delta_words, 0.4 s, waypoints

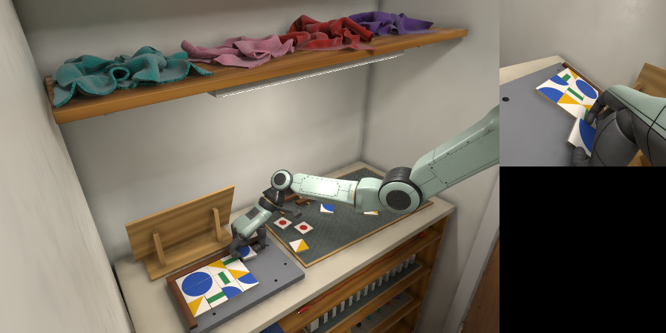R -58 742 769, -18 98 -11, -84 -21 -51, 27, tips 22 25 129, 22 88 131, 8 53 77, -14 51 68. Camera 769, -3 48 88, 100 6 0

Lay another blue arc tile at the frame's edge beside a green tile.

R left 2 down 2 tipaway 0 close 14t499504499i501494499m500500500r500500500
